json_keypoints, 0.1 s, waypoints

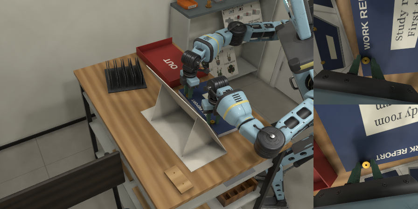R 616 48 41, 0 0 -100, -52 86 0, 29. L 497 231 39, -2 2 -100, -97 -23 1, 30. Base. Camera 645 1238 1020, 8 -74 -66, -99 -11 0
{"right": {"points": [616.2, 47.5, 161.1, 628.8, 27.0, 41.0, 603.6, 68.8, 41.2]}, "left": {"points": [499.5, 228.7, 159.4, 473.3, 225.0, 39.7, 521.5, 236.7, 39.1]}, "base": [0.0, 0.0, 0.000]}

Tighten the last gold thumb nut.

{"right": {"points": [615.8, 47.8, 161.6, 621.0, 39.6, 41.6, 610.7, 56.8, 41.6]}, "left": {"points": [500.3, 228.8, 159.2, 488.1, 228.4, 39.5, 507.5, 232.9, 39.1]}, "base": [-0.3, 0.0, 0.001]}
